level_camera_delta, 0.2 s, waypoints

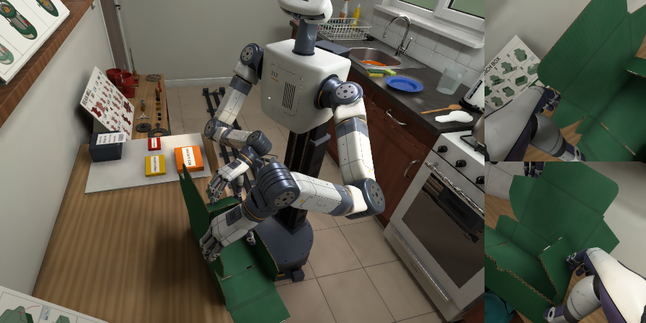R -21 713 660, -20 91 -36, -75 -38 -54, 85, tips 20 0 125, 22 106 124, 5 94 126, -13 91 122, -28 93 108. L 1 595 402, 9 100 1, 98 -9 16, 91, tips 15 6 125, 21 -100 125, 4 -100 125, -12 -101 122, -28 -99 105. Base. Camera 1654, 3 64 77, 100 -5 0

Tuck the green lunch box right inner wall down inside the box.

R500501500499499500483t497511499i500503498m499486498r500501500l500500500 L499501500500500500499t500500500i500500500m500500500r500499500l500499500 B500500500
